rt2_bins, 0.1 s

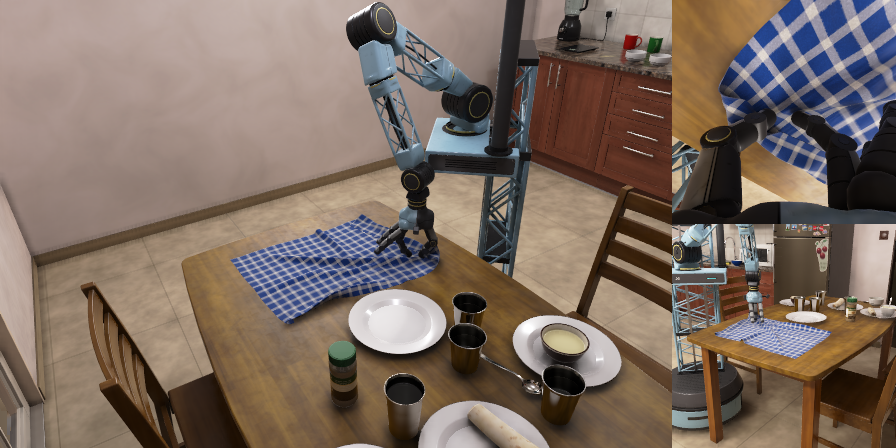R 176 399 27, 0 0 -100, 100 7 0, 20, tips 0 -23 176, 30 124 157, 0 20 178, -30 124 157. Camera 0 1835 968, 26 -83 -50, -96 -27 -5

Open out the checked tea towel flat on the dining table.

0 128 128 128 128 128 128 222 128 128 128 128 128 128 128 128 128 128 128 128
